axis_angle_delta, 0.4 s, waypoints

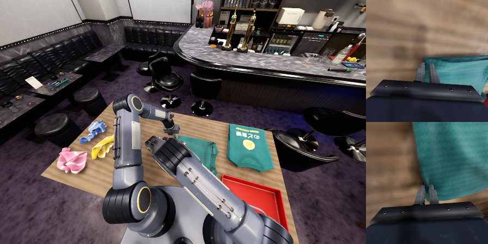R 336 204 19, 0 -26 -97, 0 -97 26, 10. L 542 207 19, 0 -26 -97, 0 -97 26, 11. Base. Camera 47 21 819, 63 16 -76, 25 -97 0

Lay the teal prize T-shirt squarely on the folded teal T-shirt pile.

right position: 0.0 -0.4 -0.2; rotation: 0.99 0.14 -0.02 0.8; gripper: 0.5
left position: 0.0 -0.4 -0.1; rotation: 0.90 -0.44 -0.03 0.8; gripper: 0.6
base: 0.0 0.0 0.0
